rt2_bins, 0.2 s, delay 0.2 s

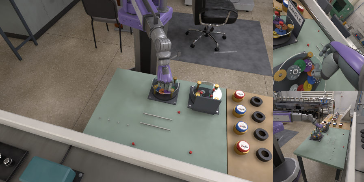R 501 489 98, 0 0 -100, 79 61 0, 13, tips 17 25 104, 17 70 105, 7 36 87, -9 31 78, -18 32 70. Base. Camera 1114 718 852, -52 -37 -77, -54 84 -4

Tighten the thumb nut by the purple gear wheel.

0 127 129 118 128 128 128 221 128 128 128 128 128 128 128 128 128 128 128 128 128 128 128 128 128 128
